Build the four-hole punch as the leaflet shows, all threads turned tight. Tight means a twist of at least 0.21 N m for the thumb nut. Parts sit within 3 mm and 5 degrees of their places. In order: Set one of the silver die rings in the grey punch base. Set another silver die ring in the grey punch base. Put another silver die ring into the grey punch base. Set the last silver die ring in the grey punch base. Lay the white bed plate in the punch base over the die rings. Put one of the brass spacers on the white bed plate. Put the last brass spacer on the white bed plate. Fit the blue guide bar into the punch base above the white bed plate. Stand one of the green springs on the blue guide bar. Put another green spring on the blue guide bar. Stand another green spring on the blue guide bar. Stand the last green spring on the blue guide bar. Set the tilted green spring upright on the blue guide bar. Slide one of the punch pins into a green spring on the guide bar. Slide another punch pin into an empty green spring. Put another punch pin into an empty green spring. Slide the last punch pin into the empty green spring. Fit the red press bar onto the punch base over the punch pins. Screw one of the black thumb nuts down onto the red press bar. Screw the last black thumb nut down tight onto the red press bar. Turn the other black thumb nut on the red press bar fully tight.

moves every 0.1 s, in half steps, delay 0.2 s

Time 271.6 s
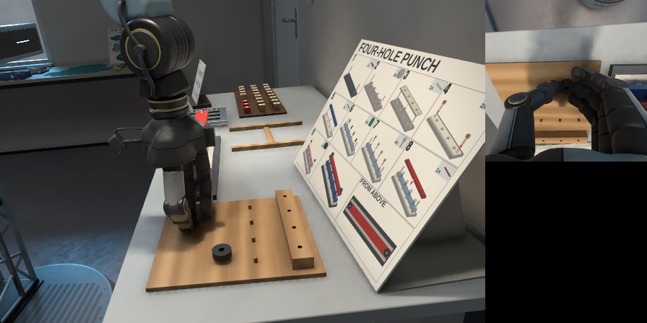C523 R469584385500600500503500600023t500477675i530517676m500524678r470516676e422410403

R500478500
R500472500
R500476500
R498484501
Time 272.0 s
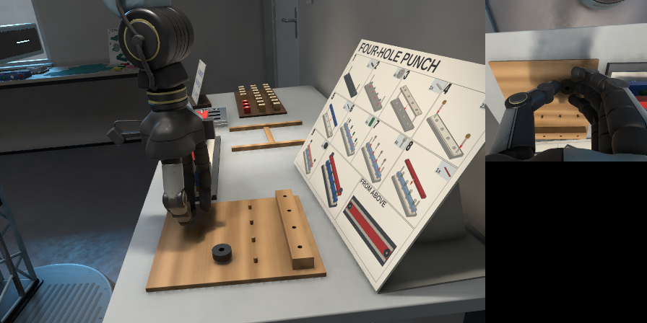C523 R469580385500600500503500600023t500478675i530517676m500524678r470516676e420407403

R500494500
hold
hold
R500488500
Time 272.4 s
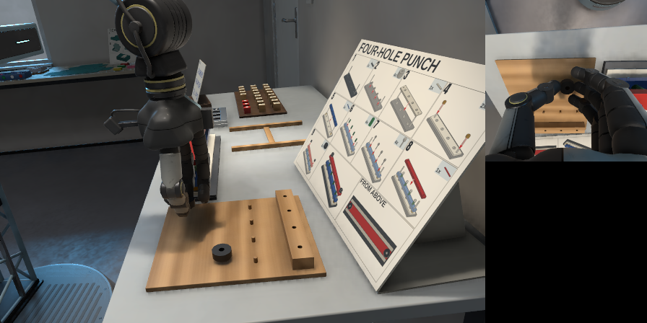C523 R469576385500600500503500600023t500478675i530517676m500524678r470516676e418404404

R499472503500498500500
R500448513500492500500
R500432525500484500500
R499424547500472500500e463444534
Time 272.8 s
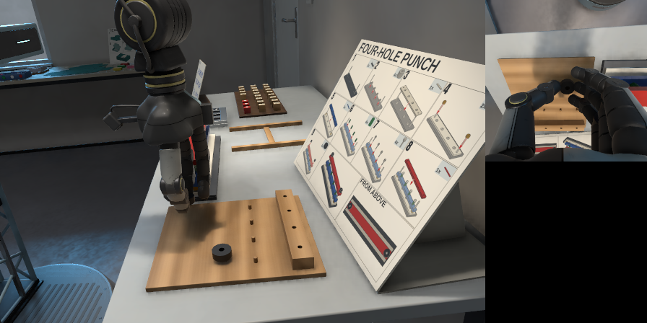C523 R469572385500600500502500600023t500478675i530517676m500524678r470516676e415400405

R499424566500462500500e461444541
R500426574501458502500e461448539
R501432570501458502500
R500442561501462502500
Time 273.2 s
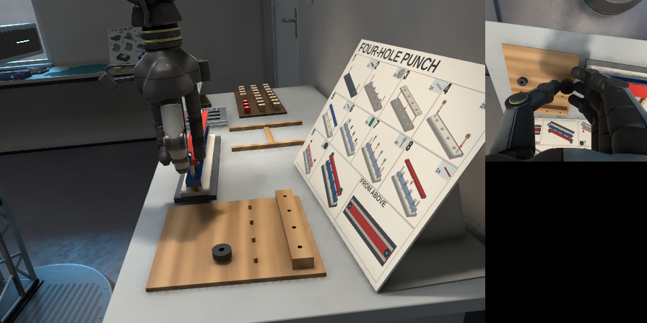C523 R469558394501600500483501599023t500478675i530517676m500524678r470516676e409390411

R502458554500468500500
R501492534500480500500t500505499m500489497
R498524513503492501500
R501530502503498501500
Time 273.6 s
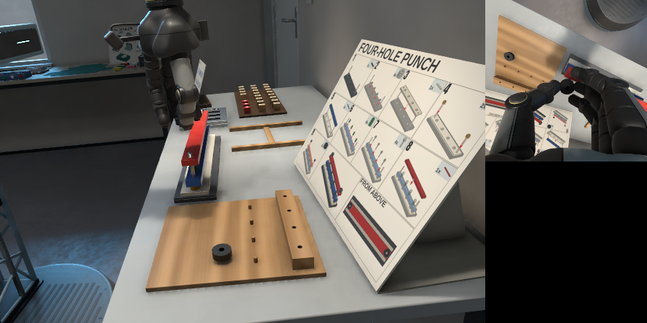C523 R469545408500600499456501590023t500478675i530517676m500524678r470516676e402382418

R502520499
R501508502
Rt500507498i500499500r500499500
hold
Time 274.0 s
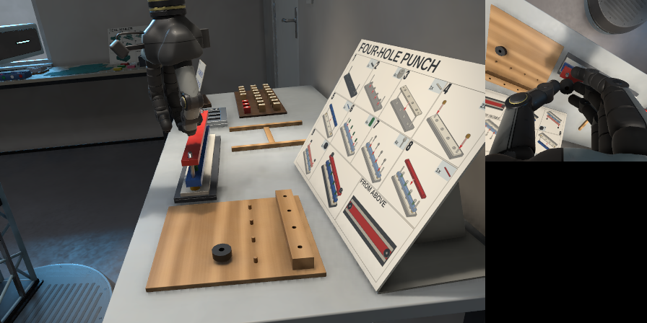C523 R469550410500600500452500588023t500477676i530517676m500523678r470516676e404384417

hold
hold
hold
hold
R500510500
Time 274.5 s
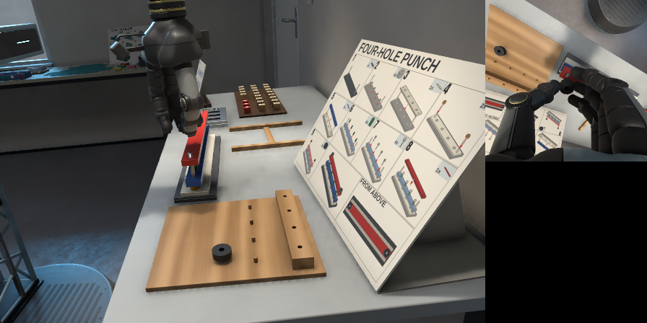C523 R469550410500600500453500588023t500477676i530516676m500524678r470515676e405385417

R498520501
R499530503
R499534503
R501532502
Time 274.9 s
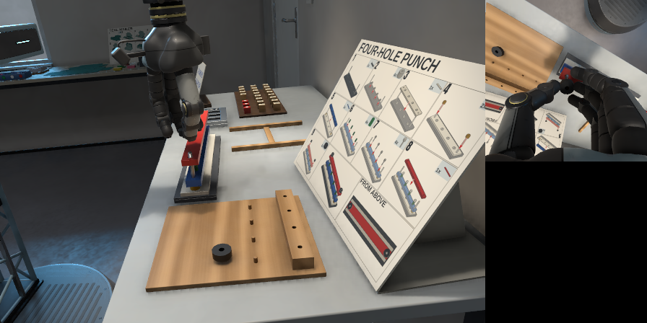C523 R469553410500600500452500588023t500477676i530516676m500524678r470515676e406386416

R500526500
R500516500
R500512500
R500510500
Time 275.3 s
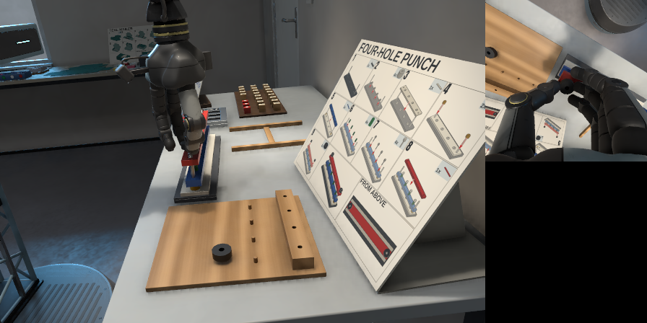C523 R469560410500600500453500588023t500477676i530516676m500524678r470515676e410390415

R500508500
hold
hold
hold
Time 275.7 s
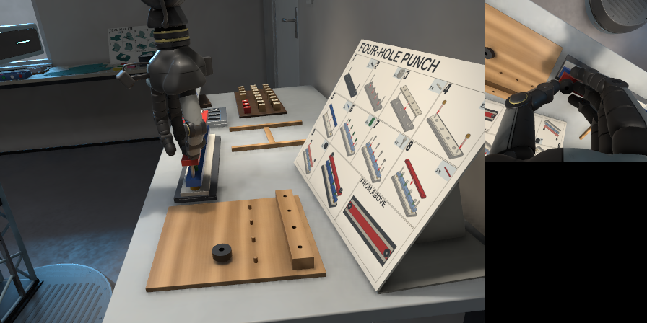C523 R469562410500600500453500588023t500477676i530516676m500523678r470515676e412391415

R500500500500526500500
R500500500500554500500t500506498
R498500501500578500500m500492497
R498500501500592500500r500501500e516496552
R498500501500600500500i500501501
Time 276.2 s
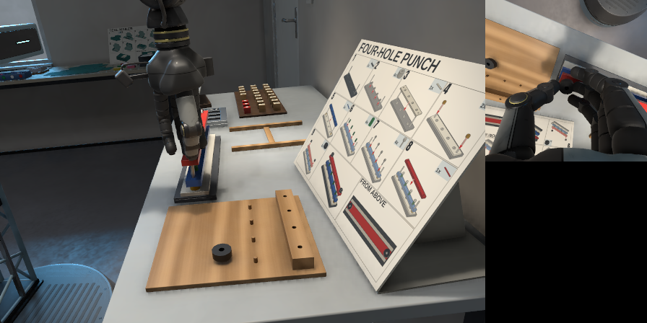C523 R469562410500600500470500596023t500477676i530516676m500523678r470515676e412391417

R498500501498602501500t500505499m500491498
R497500499498600501500
R498500501500600500500
R498500501500602500500
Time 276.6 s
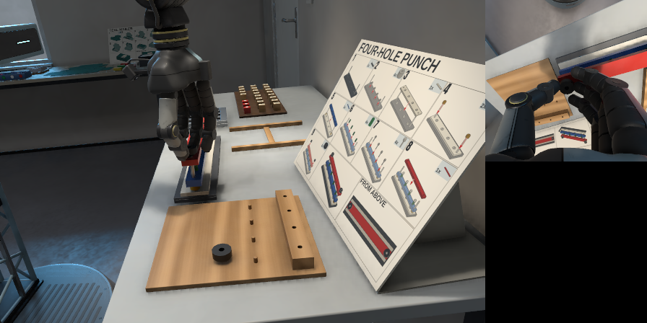C523 R468562410500600500550500587024t500477676i530517677m500524678r470516676e416391431

R498500501500602500500m500492498
R500500500500600500500t500503499m500492498r500501501
R500502500500600500500i500501500m500493498e518510553
R498502501500602500500t500502499
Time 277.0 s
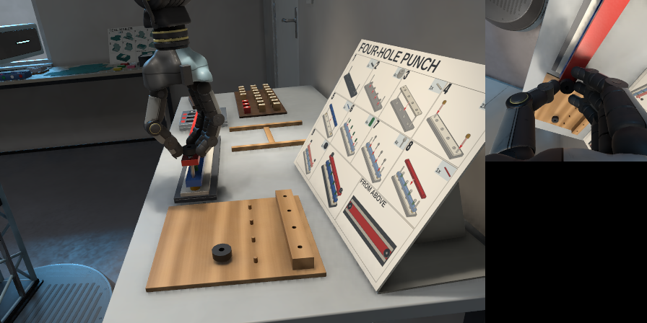C523 R468562411500600500596500528024t500477676i530517677m500524679r470516676e419391440

R498500501500602500500m500494498r500501500
R497500499500600500500
R497502499500600500500e518518557
R498502501500602500500t500503499m500491498
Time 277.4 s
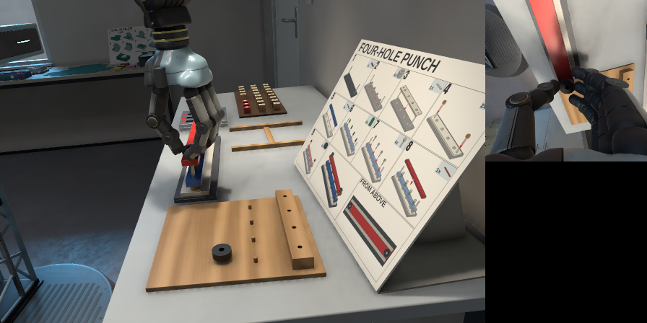C523 R468562411500600500589500454024t500477676i530518677m500524679r470517677e422394452

R498500501500602500500t500504499r500499500
R498500501501598502500i500499500
R498502501501596502500
R498502501500596500500m500493498e514528552
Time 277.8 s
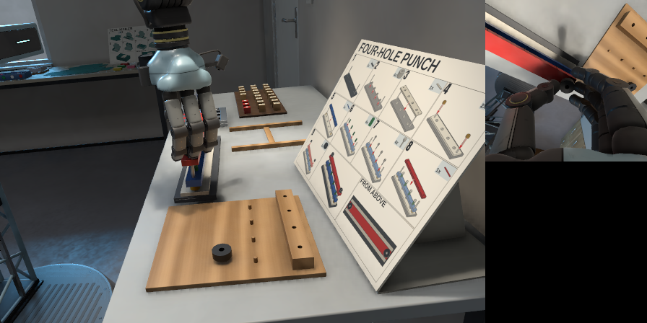C523 R469562411500600500541500409024t500477676i530518677m500524679r470518677e425397461

R498500501500596500500t500504499
R498502501500594500500t500503499i500501500m500494498
R498502501500594500500r500501500e514530546
R498502501500584500500
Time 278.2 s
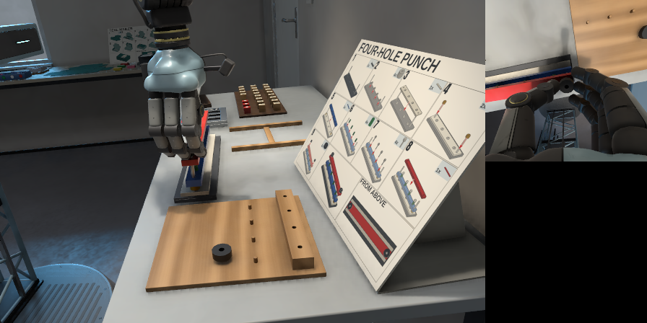C523 R469562411500600500470500405024t500476676i530517677m500523679r470517677e428402472

R500502500500570500500
R498502501502548499500t500502499m500497499
R498500501500522500500t500499500m500500501r500499500e502510512
R497500499500506500500m500501500r500500499
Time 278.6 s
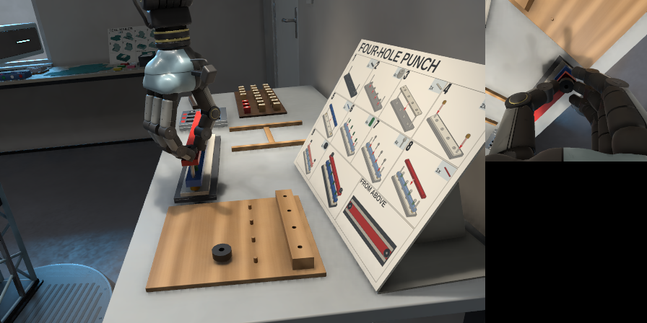C523 R469562411500600500417500444024t500476676i530518677m500523678r470518677e430408481

R497500499500502500500i500501500m500501500r500501500
R497500499500502500500t500499500i500502500m500501499r500502500
Rt500498500i500503500m500502500r500503501
R500500500500486500500t500495500i500506500m500505500r500506501
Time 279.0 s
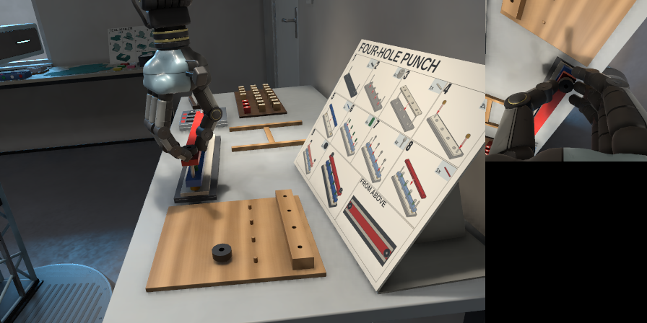C523 R469562411500600500414500449027t500474677i530519677m500524679r470518677e430409482

R499498498500460500500t500493499i500508501m500506500r500509501
R499496498500436500500t500496500m500503500
R500496500500418500500t500499499r500505500e491478467
R500498500500408500500i500502500r500503500
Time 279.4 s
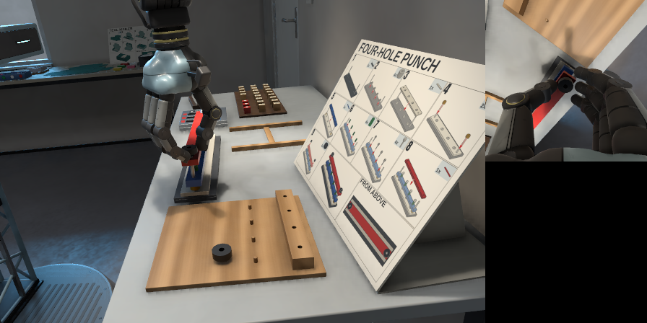C523 R468562411500600500421500439035t500470677i530524677m500528678r470523678e430407480

R502500499498406501500
R500500500500404500500i500501500
R500500500500404500500
R499498498500402500500
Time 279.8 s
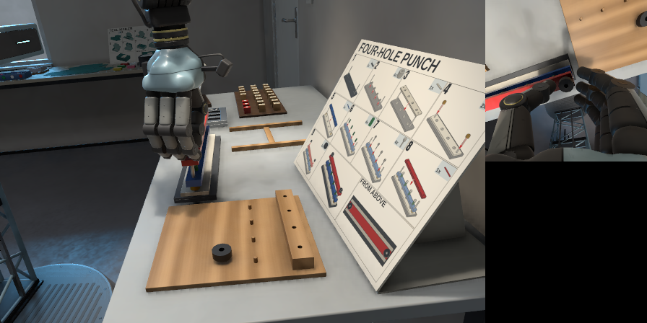C523 R468561411500600500484500401037t500469676i530528678m500529678r470529678e427401468

R500498500500400500500
R500498500500400500500e488482453
R500500500500400500500
R500500500500398500500
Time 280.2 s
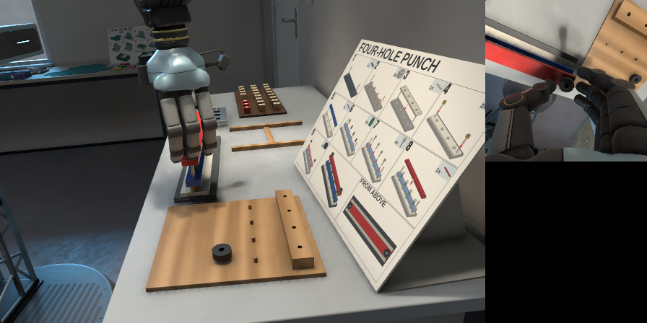C523 R468561411500600500547500412037t500469676i530528678m500529678r470529678e424396460

R499500498500398500500
R499498498500400500500
R500500500500400500500
R500500500500398500500
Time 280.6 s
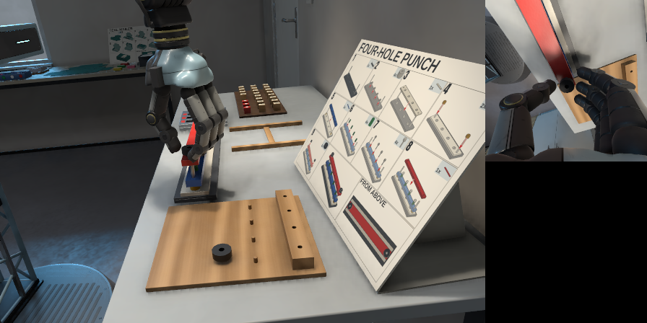C523 R468561411500600500598500478037t500469676i530528678m500529678r470529678e421392446

R500498500500398500500
R500498500500400500500e486494460
R500500500500400500500
R500502500500400500500
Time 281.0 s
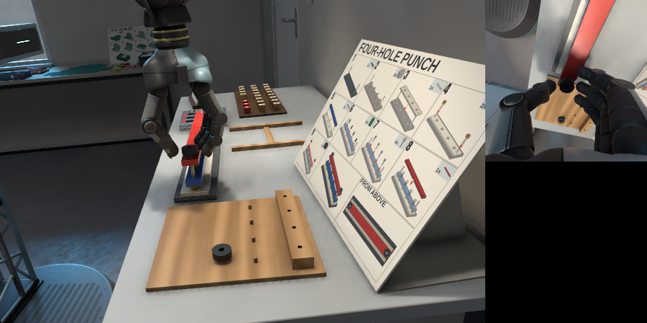C523 R468561411500600500590500544037t500469676i530528678m500529678r470529678e418391437

R500500500500400500500
R500500500500398500500
R500500500500398500500
R500500500500404500500
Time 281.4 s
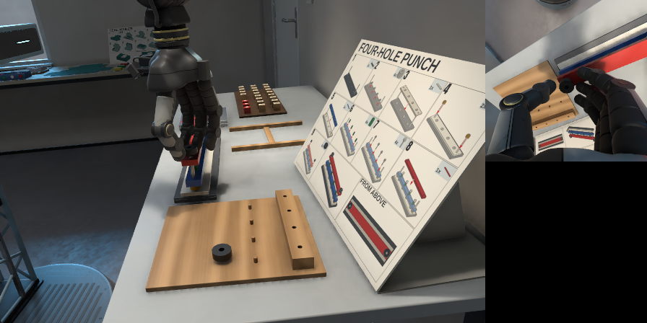C523 R469561411500600500526500597037t500469676i530528678m500529678r470529678e415390425

R500502500500420500500
R500504500499442498500
R500502500499470498500
R498500501500492500500
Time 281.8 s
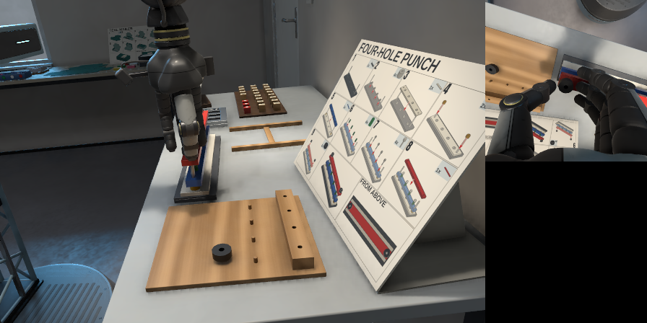C523 R469562411500600500461500592037t500469676i530528678m500529678r470529678e412391417

hold
hold
hold
Rt500502500i500498500m500497500r500498500
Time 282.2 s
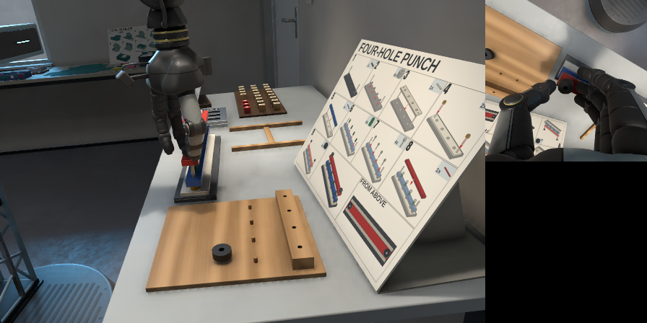C523 R468562411500600500454500589037t500469676i530528678m500529678r470529678e412391416

R502500499500502500500t500504500i500495500m500494500r500495500
Rt500504500
R499500498500502500500t500504500i500495500m500494500r500495500
R499500498500504500500t500504500i500495500m500495500r500495500
R499500498500508500500t500504500m500499499
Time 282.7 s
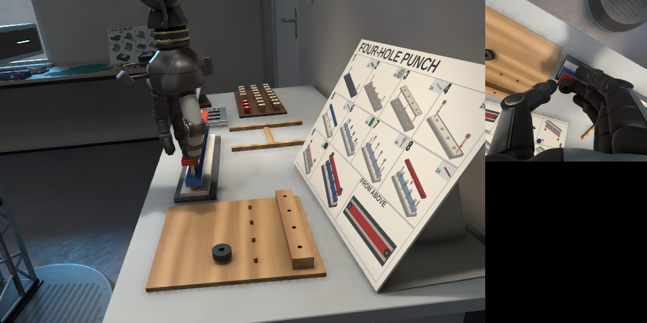C523 R469562411500600500455500589029t500472676i530524678m500524678r470525678e412391416

R500500500500526500500t500501500r500497500
R500500500500550500500t500503499m500495498r500499499e510496530
R500500500500576500500t500507498i500498499m500492498r500498499
R500498500500594500500t500510496i500496498m500490497r500496498
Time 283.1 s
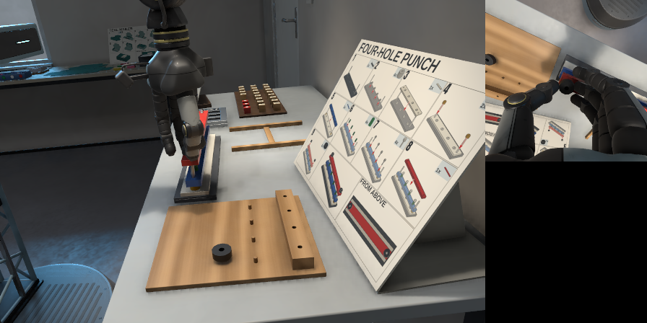C523 R468562410500600500463500593027t500475676i530520678m500525678r470520678e413391417

R500498500500600500500m500490498
R500500500500602500500t500509497i500497499m500489497r500497499
R500498500500602500500
R500498500500602500500e514502554
